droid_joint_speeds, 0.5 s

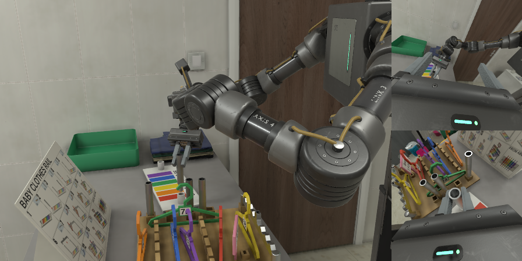R joints 48 20 -47 72 -61 -6 -145, 606 -36 1010, 17 77 -62, 98 -22 0, 21. L joints 47 47 -37 105 -46 33 -113, 522 142 1274, 5 -100 -8, -99 -6 12, 110. Torso joints 915. Base. Camera 442 1081 1472, 9 -95 -30, -100 -9 -3

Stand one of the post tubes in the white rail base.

[-0.03, -0.03, -0.05, -0.12, 0.07, 0.05, -0.11, 1.00, 0.00, 0.00, 0.00, -0.01, 0.00, 0.00, 0.00, 0.00, 0.000, 0.000, 0.000, 0.000]
